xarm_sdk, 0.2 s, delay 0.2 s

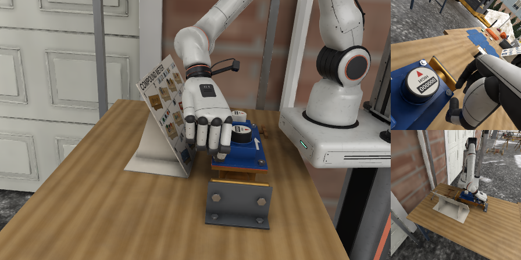R 474 209 122, 0 5 -100, -15 99 5, 13, tips 24 42 154, 25 91 156, 9 61 105, -14 57 94, -30 56 84. Base. Camera 629 937 516, -14 -91 -40, -99 12 6
arm.set_servo_cartesian([473.6, 208.8, 121.7, 177.4, 0.1, -171.6])
arm.set_gripper_position(83)
arm.move_thumb(23.8, 41.7, 154.2)
arm.move_index(24.5, 91.1, 156.4)
arm.move_middle(9.2, 61.5, 104.9)
arm.move_ring(-14.1, 57.0, 94.1)
arm.move_little(-30.3, 55.9, 83.9)
base.move(0.0, 0.0, 0.0)

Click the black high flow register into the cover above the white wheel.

arm.set_servo_cartesian([473.4, 213.1, 121.6, 177.2, -0.1, -156.1])
arm.set_gripper_position(85)
arm.move_index(24.5, 91.3, 156.9)
arm.move_middle(9.2, 61.8, 104.4)
arm.move_ring(-14.4, 56.6, 93.4)
arm.move_little(-29.9, 56.0, 83.5)
base.move(0.1, -0.1, 0.0)
